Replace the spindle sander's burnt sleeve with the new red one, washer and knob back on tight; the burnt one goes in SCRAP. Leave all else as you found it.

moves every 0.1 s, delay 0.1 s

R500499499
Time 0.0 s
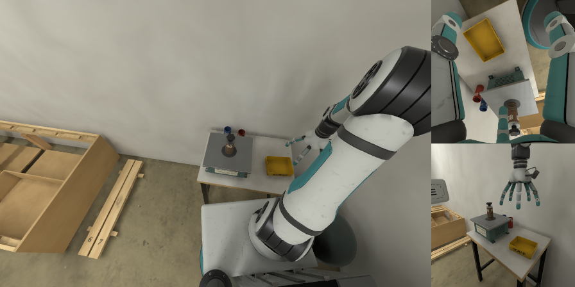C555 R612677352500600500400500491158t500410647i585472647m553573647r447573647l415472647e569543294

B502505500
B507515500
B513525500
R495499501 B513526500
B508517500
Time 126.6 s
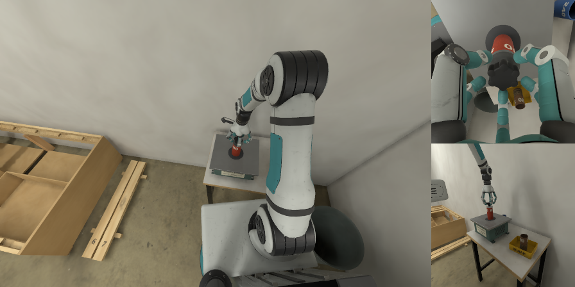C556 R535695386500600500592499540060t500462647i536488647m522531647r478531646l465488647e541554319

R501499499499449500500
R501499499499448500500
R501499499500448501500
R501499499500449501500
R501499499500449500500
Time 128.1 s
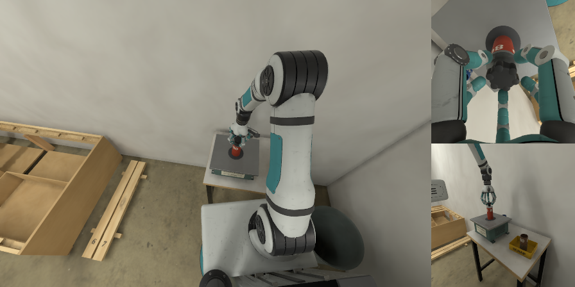C556 R535695386500600500400500509060t500462647i536488647m522531647r478531646l465488647e541555319

hold
Rt500503500i497501500m498497500r502498500l503501500
R501499500500502500500t500507500i493502500m496495500r504495500l506502500
R501499500500506500500t500510500i491503500m494492500r505493500l510503500
R501499499500511500500t500505500m496494500r506492500l505502500
R501499498500525500500t500505500i500501500m499500500r502497500l505502500
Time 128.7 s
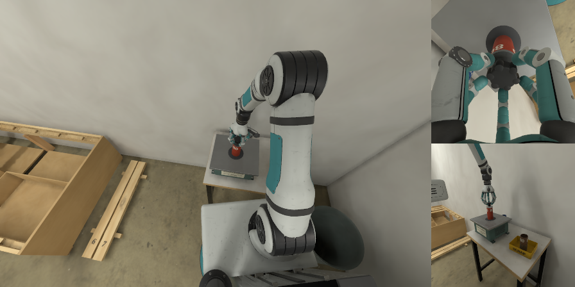C555 R535695386501600500401501516047t500470647i530490647m519526647r481526646l471490647e541555320

R501499499500540500500t500500499m500501499l504501500
R501500499500547500500t500508497i489505495m493490495r505493496l510503496
R501500499501548500500t500515493i478508489m486481489r512484490l518506490
R501499499501548500500t500520490i471510484m482475485r516479486l524508485
R501498499500548500500i472509485r515481487
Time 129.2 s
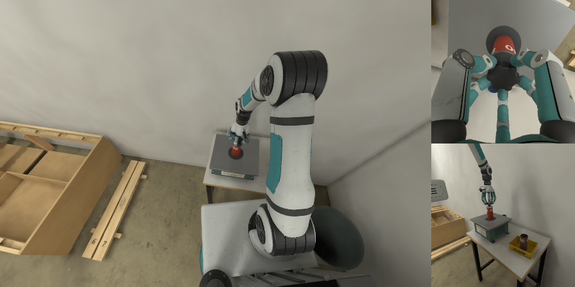C556 R535695386501600500441500581041t500472646i529490646m518525646r484522645l475492646e541555320

R501498500500548500500r515482488l523507487
R501498500501548500500m484475486
R501498500501548500500t500518491m485475485
R501498500500548500500
R501498500500548500500
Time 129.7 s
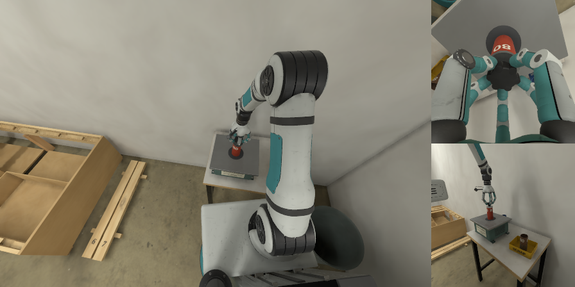C555 R535695386500600500529500596040t500472646i528490646m517525646r484521645l476492645e541555320

R501498500500548500500
R501498500501548500500
R501498500500548499500
R501498500500548499500i473511485r515483488
R502498500500547500500
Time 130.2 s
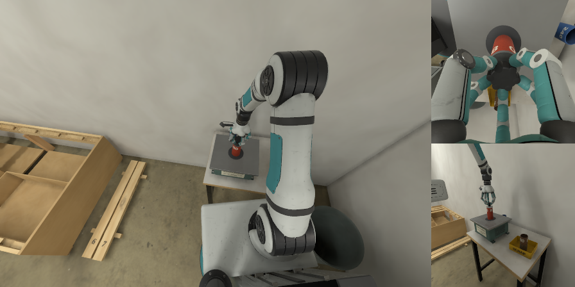C555 R535695386500600500593500535040t500472646i528489646m518524646r485521645l476493645e541555320

R502498500500542500500
R502498500500535500500i474513486m483477486r513482489l523504488
R502498500501527500500r511482489l522502488
R502498501500522500500i474516485m480478485r508480489l522499488
R503498501500517500500i475518485m478479485l522497489
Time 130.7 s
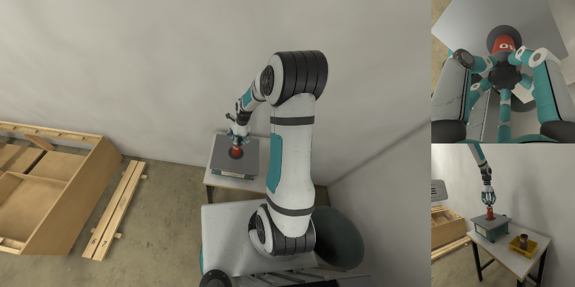C555 R535695386500600501596500472041t500472646i528485647m521522646r490524645l476497645e541555320

R503498501500512499500i475520484r504478489l523493488
R503498500500508499500i476521484r504477489l524492488
Ri476523484m483481486r503477489l524491488
Rm483481487r503477489l524490488
Rt501520490i476524484r502477489l524489488
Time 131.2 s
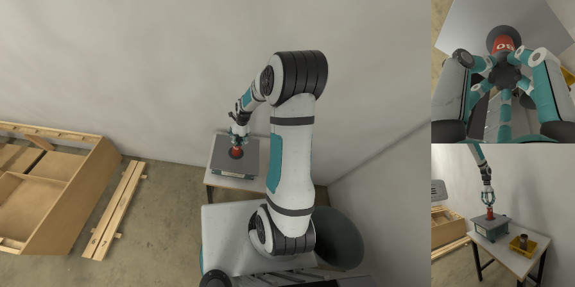C555 R535695386500600501592500460039t500471646i528485646m518522646r489524645l476498645e541554320

Rt501515493i479517488m487485491r506484492l520494491
R503498501t500505498i493506498m496495498r502495498l506498498
Rt500499500i500500501m501500500r501501500l500501500
Ri501500500r501501500l499500500
Rm501501500r500501500
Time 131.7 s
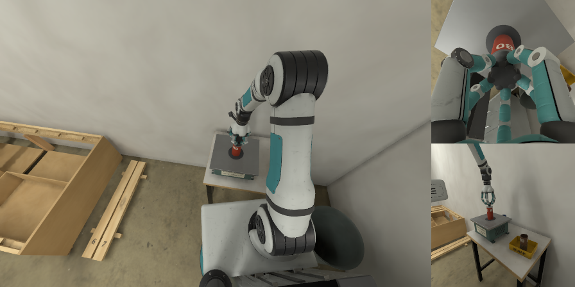C555 R535695386500600500591500458043t500468647i529484647m518522646r488524645l473498646e541555320

Rt500501499i501501499r500501499l501499499
R501499499500500500500t500499500i503500500m502503500r499503500l499498499
R501499499t500494499i507500500m504506500r494506500l494494499
Rt500489499i510501500m505509500r490508501l487491500
Rt500488500i511501500m506511500r489509501l482489500
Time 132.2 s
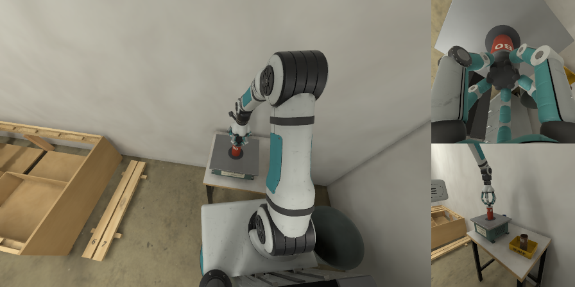C555 R535695386500600500591500458055t500462646i535485647m522528646r483530646l467493645e541555319

Ri509501500m505509500r491507501l488492501
Ri505500500l495496501
R501498499t500499500i502500500
R501491499
R501483499500499500500l501500500
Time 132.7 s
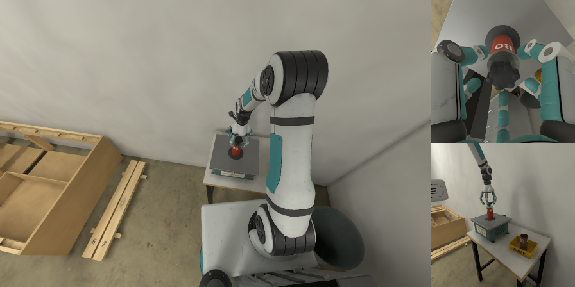C556 R535693386500600500591500458074t500454646i543485647m527536646r474536646l456486647e541554318

R501476498500493500500
R503473498500487500500r499500500
R507474496499486500500
R513477493499486500500
R521481490500486501500
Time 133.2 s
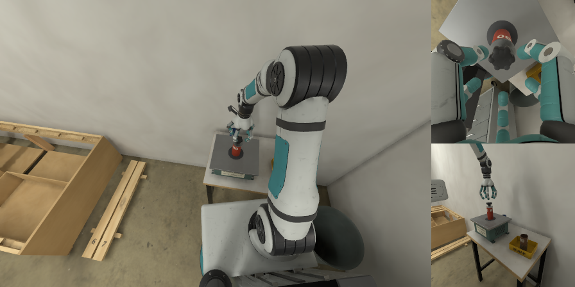C555 R538680384501600500598499478074t500454646i543485647m527536646r473536646l456486647e542548310

R527484487500487501500
R531485485500488500500
R534486484500488499500
R534487483500488500500
R534487483500488500500
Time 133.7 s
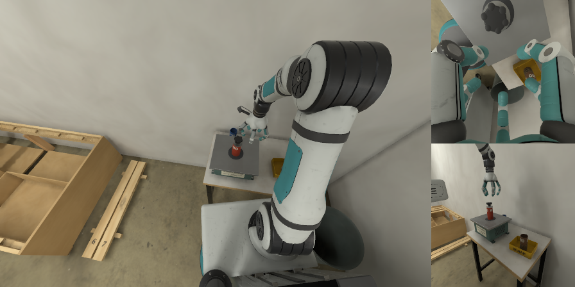C555 R554672377500600501600500502074t500454646i543485647m527536646r473536646l456486647e548542300

R534487483499488500500
R532488485499489500500
R519493491500493499500
R506497496
hold
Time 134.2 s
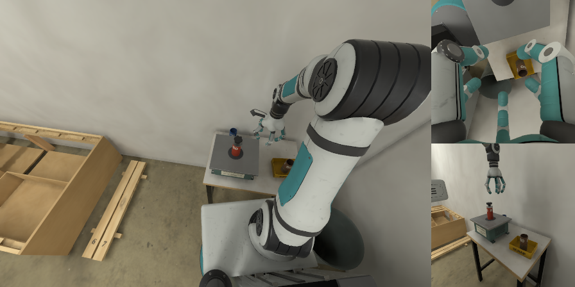C555 R567668371500600500598500518074t500454646i543485647m527536646r473536646l456486647e551540294

hold
hold
R501499499
hold
hold
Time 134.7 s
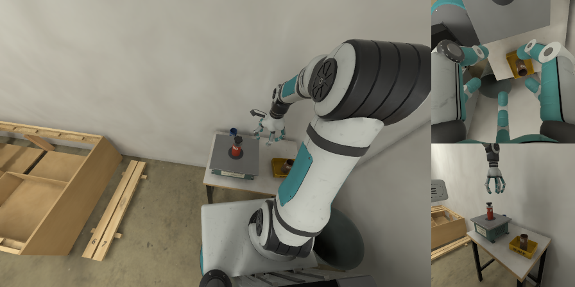C555 R567668371500600500598500518074t500454646i543485647m527536646r473536646l456486647e551540294

hold
hold
hold
hold
hold
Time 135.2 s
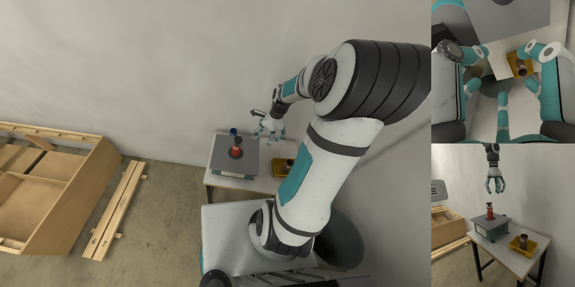C555 R567668371500600500598500518074t500454646i543485647m527536646r473536646l456486647e551540294

done
